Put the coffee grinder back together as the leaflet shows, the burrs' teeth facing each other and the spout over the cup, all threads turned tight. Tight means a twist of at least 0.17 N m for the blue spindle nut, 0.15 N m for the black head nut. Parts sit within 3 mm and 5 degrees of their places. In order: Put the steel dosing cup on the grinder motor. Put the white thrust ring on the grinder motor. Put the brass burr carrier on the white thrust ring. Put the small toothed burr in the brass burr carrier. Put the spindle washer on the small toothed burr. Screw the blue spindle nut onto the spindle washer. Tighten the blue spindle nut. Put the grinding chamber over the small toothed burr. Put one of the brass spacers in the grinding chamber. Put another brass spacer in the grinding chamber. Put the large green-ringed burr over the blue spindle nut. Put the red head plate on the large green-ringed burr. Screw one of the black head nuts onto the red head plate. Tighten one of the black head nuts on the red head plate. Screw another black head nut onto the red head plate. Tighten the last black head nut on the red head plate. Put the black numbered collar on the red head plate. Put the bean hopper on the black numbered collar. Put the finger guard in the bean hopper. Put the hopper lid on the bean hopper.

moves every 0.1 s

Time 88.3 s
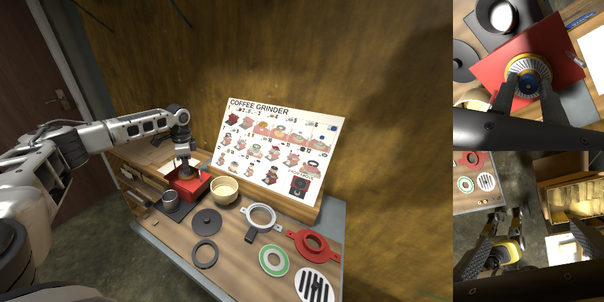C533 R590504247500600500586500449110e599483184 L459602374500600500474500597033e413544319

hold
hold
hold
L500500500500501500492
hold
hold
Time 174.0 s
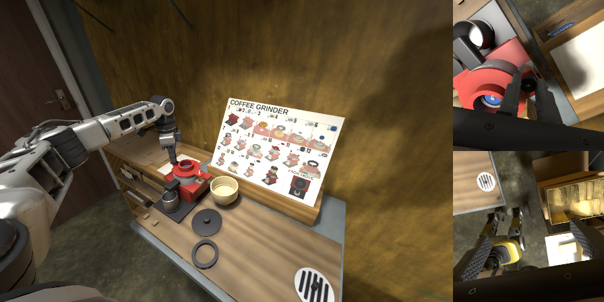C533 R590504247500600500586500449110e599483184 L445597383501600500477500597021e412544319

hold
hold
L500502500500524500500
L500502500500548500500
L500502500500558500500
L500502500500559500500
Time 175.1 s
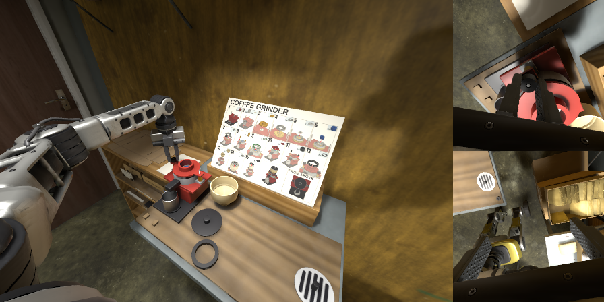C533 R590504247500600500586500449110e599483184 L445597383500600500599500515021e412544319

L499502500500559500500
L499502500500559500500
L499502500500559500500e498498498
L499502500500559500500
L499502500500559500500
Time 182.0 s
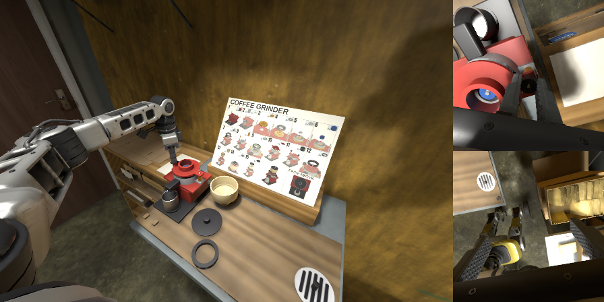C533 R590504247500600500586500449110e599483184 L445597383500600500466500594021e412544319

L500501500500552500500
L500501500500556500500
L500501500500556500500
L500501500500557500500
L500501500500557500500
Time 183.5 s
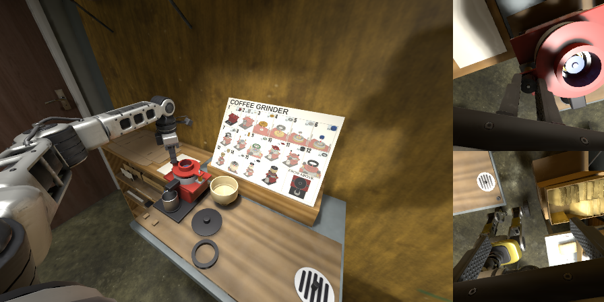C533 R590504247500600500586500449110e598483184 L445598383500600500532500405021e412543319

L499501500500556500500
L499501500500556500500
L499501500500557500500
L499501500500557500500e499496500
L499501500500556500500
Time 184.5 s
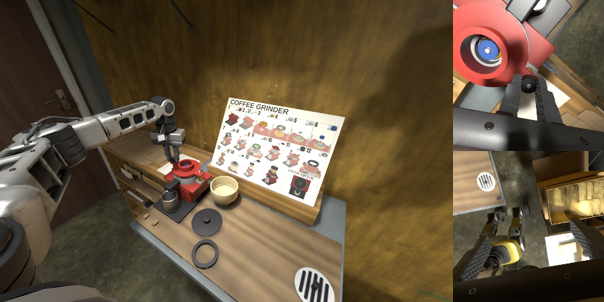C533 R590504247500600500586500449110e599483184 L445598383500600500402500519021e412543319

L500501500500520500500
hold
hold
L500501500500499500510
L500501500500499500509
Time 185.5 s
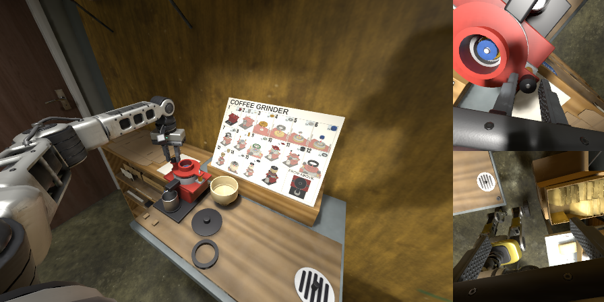C533 R590504247500600500586500449110e599483184 L445598383500600500400500502030e412543319

L500500500500445500500
L500499500500444500500
L500500500500444500500
L500501500500443500500
L500501500500443500500
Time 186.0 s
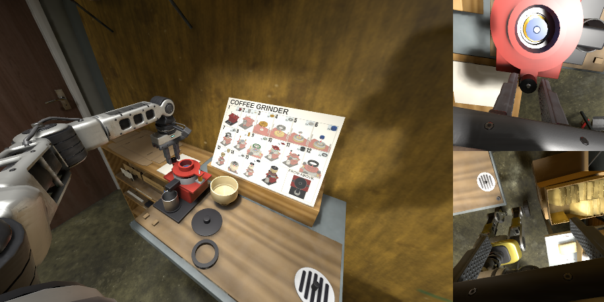C533 R590504247500600500586500449110e599483184 L445598383500600500449500414030e412543319

L500500500500444500500
L500500500500444500500e501497502
L500500500500443500500
L500499500500443500500
L500500499499444500500
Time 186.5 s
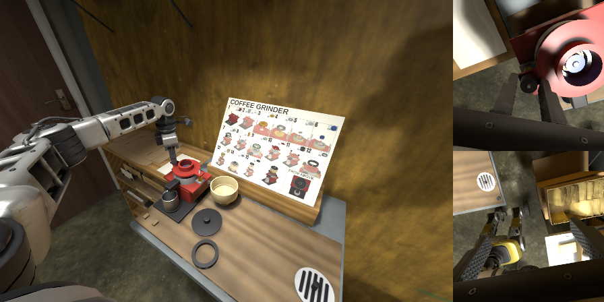C533 R590504247500600500586500449110e599483184 L445598383500600500549500413030e412543319

L500500500500444500500
L500500500500444500500
L500500500500444500500
L500500500500443500500
L500500500500443500500e499498499
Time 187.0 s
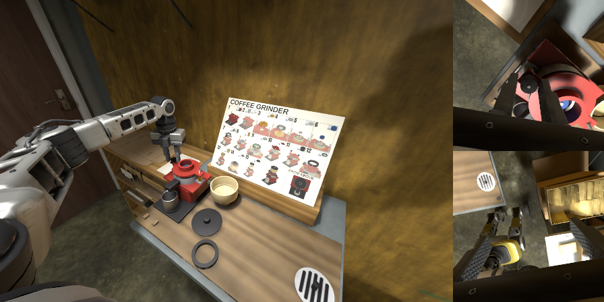C533 R590504247500600500586500449110e599483184 L445598383500600500600500500030e412544319

L500500500500444500500
L500500500500444500500
L500501500500443500500
L500500500500443500500
L500500500500444500500
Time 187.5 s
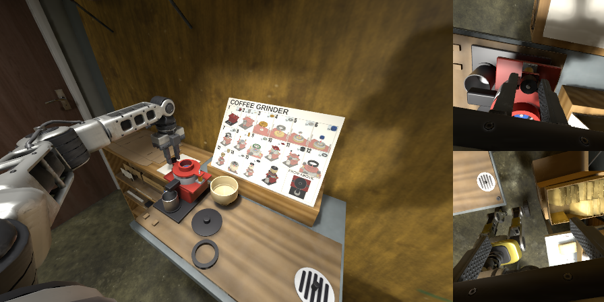C533 R590504247500600500586500449110e599483184 L445598383500600500549500587030e412545319

L500500500500444500500e499499499
L500500500500443500500
L500499500500443500500
L500500500500449500500
L500500500500470500500
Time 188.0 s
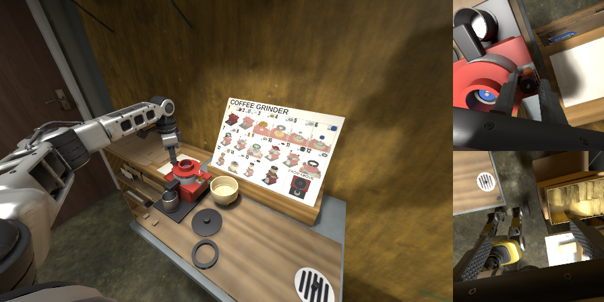C533 R590504247500600500586500449110e599483184 L445598383500600500455500589030e412545319

L500500500500490500485
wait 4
L500500500500500500490
hold
hold
L500501500501523500500
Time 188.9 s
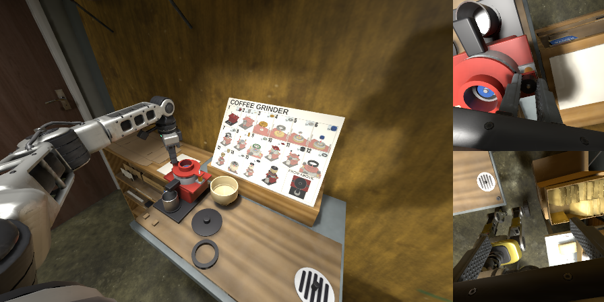C533 R590504247500600500586500449110e599483184 L445598383500600500455500590021e412545319

L500501500501547500500e498495500
L500501500500556500500
L500501500500556500500
L500501500500556500500
L500501500500556500500
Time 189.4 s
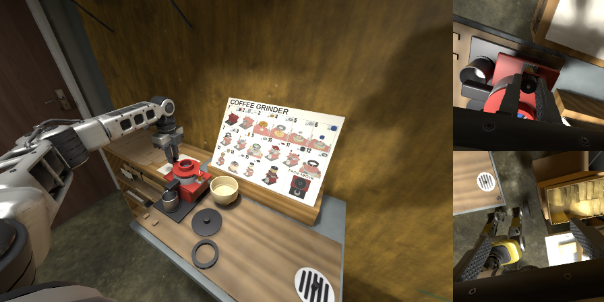C533 R590504247500600500586500449110e599483184 L445598383500600500554500584021e412544319

L500501500500557500500
L500501500500557500500
L500501500500556500500
L500501500500556500500
L500501500500557500500e499496500
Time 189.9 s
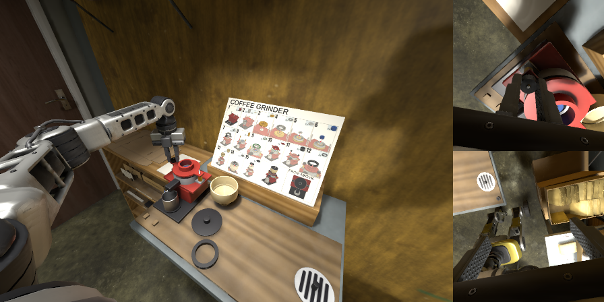C533 R590504247500600500586500449110e599483184 L445598383500600500600500494021e412544319

L500501500500557500500
L499501500500556500500
L499501500500556500500
L499501500500556500500
L499501500500556500500
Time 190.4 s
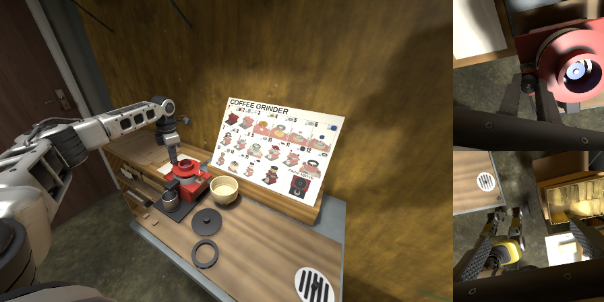C533 R590504247500600500586500449110e598483184 L445598383500600500544500410021e412543319

L499501500500557500500
L499501500500557500500e499496500
L499501500500556500500
L499501500500556500500
L499501500500556500500
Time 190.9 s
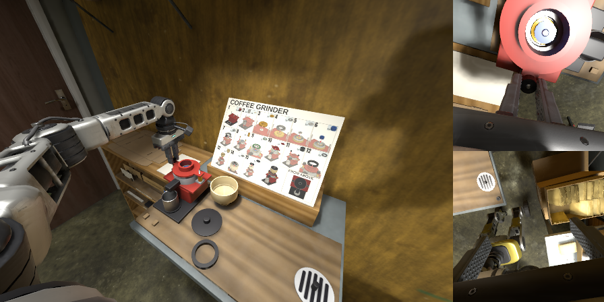C533 R590504247500600500586500449110e599483184 L445598383500600500444500417021e412543319

L499501500500557500500
L499501500500557500500
L499501500500556500500
L499501501500556500500e500498500
L500501501500553500500
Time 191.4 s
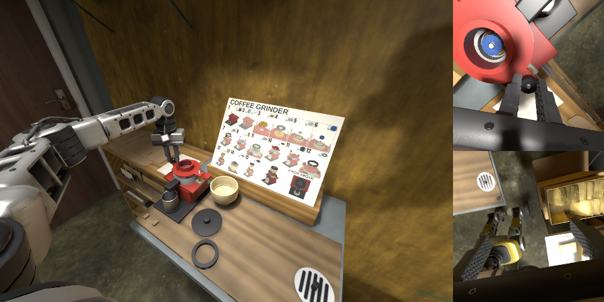C533 R590504247500600500586500449110e599483184 L445598383500600500400500508021e412543319

L500501501500533500500
L500501500500512500500
hold
hold
L500500501500499500510
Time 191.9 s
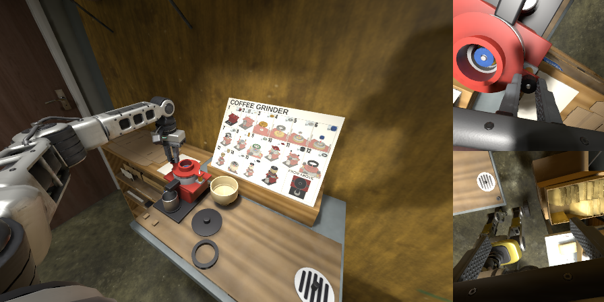C533 R590504247500600500586500449110e599483184 L445598383500600500404500527021e412543319

L500500501500499500509
hold
L500500500500500500500
L500500500500496500500
L500500500500477500500
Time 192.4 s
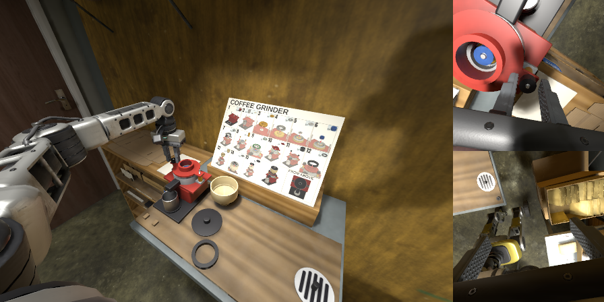C533 R590504247500600500586500449110e599483184 L445598383500600500402500520030e412543319

L501500500500456500500
L501500500500446500500e500499500
L500500500500444500500
L500500500500443500500
L500500500500443500500
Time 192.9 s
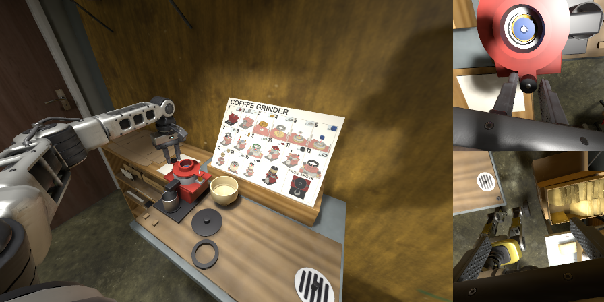C533 R590504247500600500586500449110e599483184 L445598383500600500431500428030e412543319

L500500500500444500500
L500500499500444500500e500498501
L500500500500443500500
L500500500500443500500
L500500500499444500500
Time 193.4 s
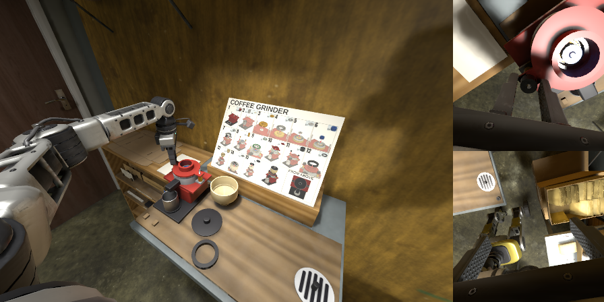C533 R590504247500600500586500449110e599483184 L445598383500600500529500404030e412543319

L500500500499444500500
L500500500500443500500
L500500500500443500500e499499499
L499500500500444500500
L500500500500444500500
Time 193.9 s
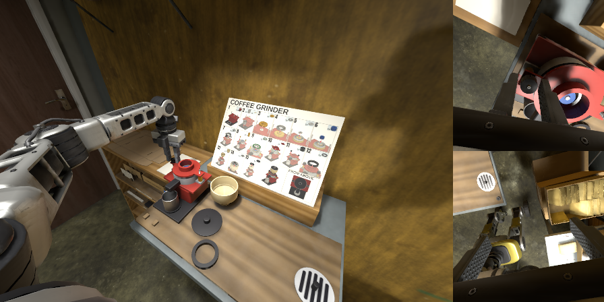C533 R590504247500600500586500449110e599483184 L445598383500600500598500478030e412544319

L500500500500443500500
L500500500500443500500
L500500500500444500500e499499499
L500500500500444500500
L500500500500444500500
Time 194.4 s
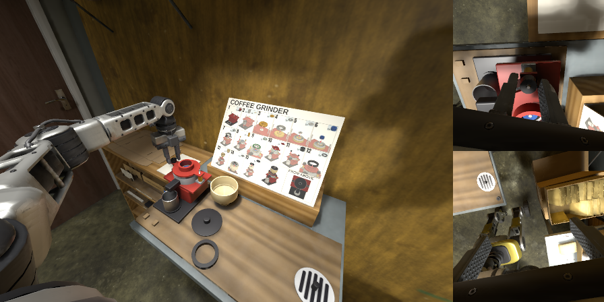C533 R590504247500600500586500449110e599483184 L445598383500600500567500574030e412544319

L500501500500444500500
L500500500500443500500
L500499500500443500500e499500499
L500500500500444500500
L500500500500447500500
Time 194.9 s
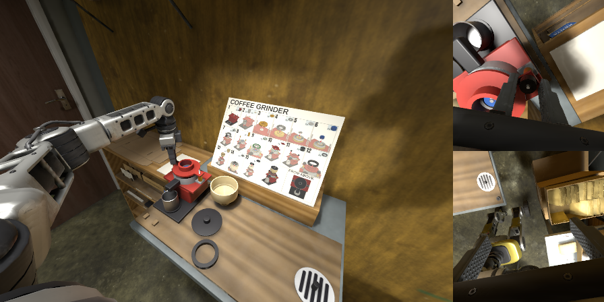C533 R590504247500600500586500449110e599483184 L445598383500600500469500595030e412545319

L500500500500467500500
L500500500500488500485
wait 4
L500500500500500500490
hold
hold
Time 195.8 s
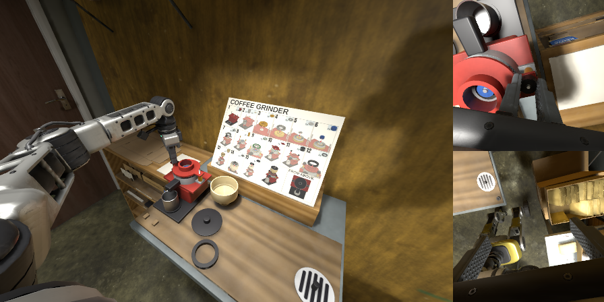C533 R590504247500600500586500449110e599483184 L445598383500600500451500587021e412545319

L500500500500522500500
L500500500500544500500e500496501
L500500500500552500500
L500500500500552500500
L500500500500553500500
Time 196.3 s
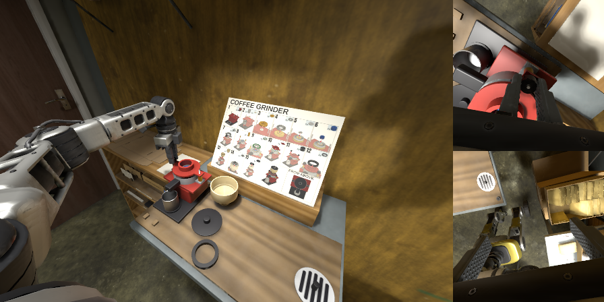C533 R590504247500600500586500449110e599483184 L445598383500600500529500596021e412544319

L500500500500553500500
L500500500500552500500
L500500500500552500500
L500500500500553500500e500496501
L500500500500553500500
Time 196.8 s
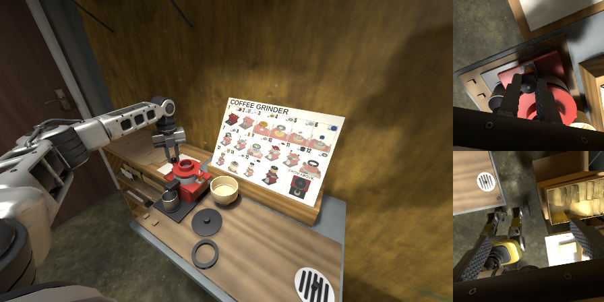C533 R590504247500600500586500449110e599483184 L445598383500600500596500529021e412544319

L500500500500552500500
L500500500500552500500
L500500500500553500500
L500500500500553500500
L499500500500552500500
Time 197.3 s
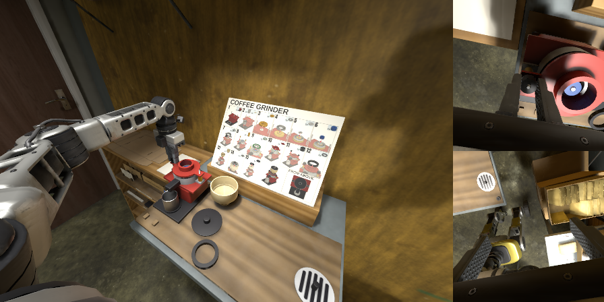C533 R590504247500600500586500449110e599483184 L445598383500600500577500436021e412544319

L499500500500552500500e499497500
L499500500500553500500
L499500500500553500500
L499500500500552500500
L499500500500552500500
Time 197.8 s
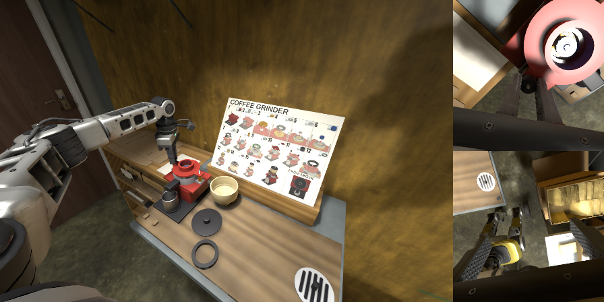C533 R590504247500600500586500449110e599483184 L445598383500600500490500401021e412544319

L499500500500553500500
L499500500500553500500e500497501
L499500500500552500500
L499500500500552500500
L499500500500552500500
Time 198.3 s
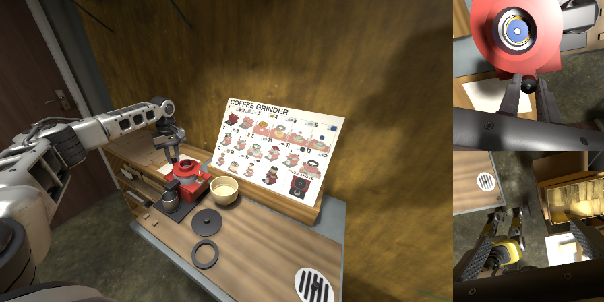C533 R590504247500600500586500449110e599483184 L445598383500600500412500453021e412543319

L499500500500552500500
L500500501500553500500
L500500501500549500500
L500500501500531500500e500497500
hold
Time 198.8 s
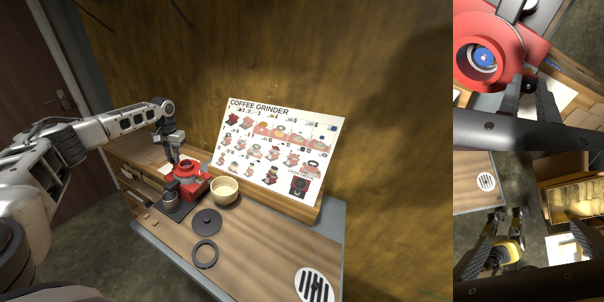C533 R591504247500600500586500449110e599483184 L445598383500600500404500528021e412543319

hold
hold
L500500500500500500510
L500500500500500500509
hold
hold
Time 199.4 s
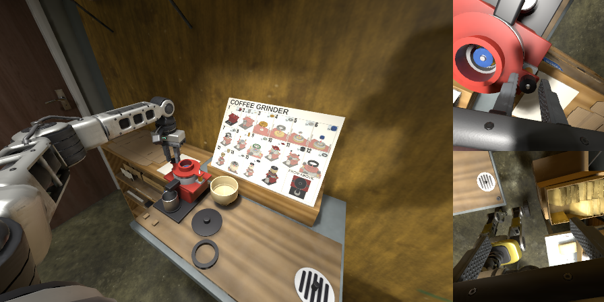C533 R590504247500600500586500449110e599483184 L445598383500600500404500528030e412542319

L500500500500487500500
L500500500500465500500
L500500500500449500500
L501500500500444500500
L500500500500444501500
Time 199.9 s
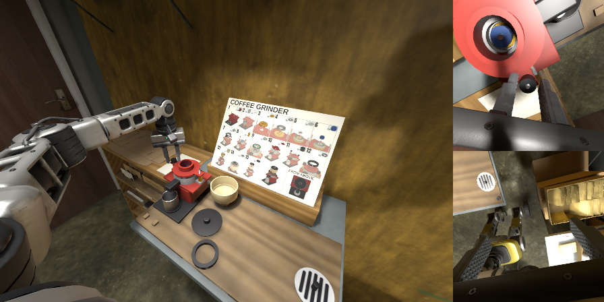C533 R590504247500600500586500449110e599483184 L445598383500600500407500463030e412543319

L500500500500444501500e501498501
L500501500500443500500
L500500501500443500500
L500500500500444500500
L500500500500444500500
